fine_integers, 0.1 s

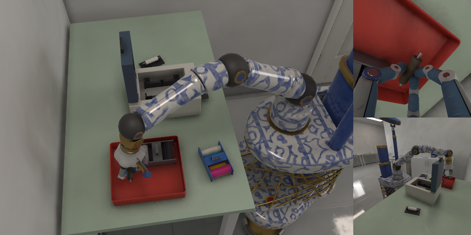R 681 132 70, 16 -2 -99, 98 -7 16, 12, tips 0 -20 146, 7 8 142, -7 8 143. Base. Camera 625 703 1137, -11 -57 -82, -98 21 -2
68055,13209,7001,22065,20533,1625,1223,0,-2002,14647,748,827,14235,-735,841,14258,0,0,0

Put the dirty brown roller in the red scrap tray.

68058,13188,7041,22061,20530,1631,0,0,-966,14214,588,306,14068,-487,310,14096,-5,9,0
